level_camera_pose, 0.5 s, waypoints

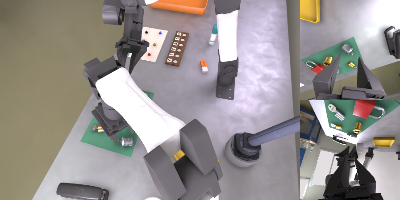R -101 503 432, -11 53 -84, 92 38 12, 21. L -101 566 234, -11 99 -1, -79 -9 -61, 50. Camera 662, -4 84 54, 100 4 0
R475626358489553416592538512021 L475641309489599499421491439050

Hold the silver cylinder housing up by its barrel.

L473645311501600502460502408050
